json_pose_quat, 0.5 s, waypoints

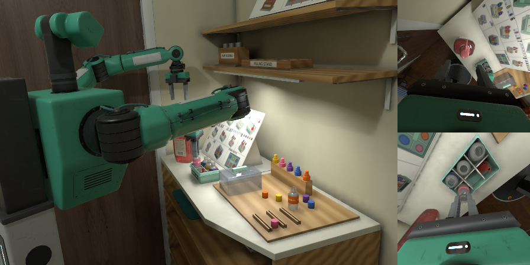R 611 67 901, -1 1 -100, -88 -48 1, 18. L 699 253 1128, 1 -1 -100, 33 -94 1, 64. Base. Camera -316 -936 1347, 67 70 -25, 71 -70 -6
{"right": {"position": [0.611, 0.067, 0.901], "rotation": [0.000, -0.860, 0.510, 0.006], "gripper": 0.018}, "left": {"position": [0.699, 0.253, 1.128], "rotation": [0.004, 0.986, 0.169, 0.002], "gripper": 0.064}, "base": [0.000, 0.000, 0.000]}

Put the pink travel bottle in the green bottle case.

{"right": {"position": [0.612, 0.067, 0.877], "rotation": [0.001, -0.860, 0.510, 0.006], "gripper": 0.012}, "left": {"rotation": [0.003, 0.986, 0.169, 0.003]}}
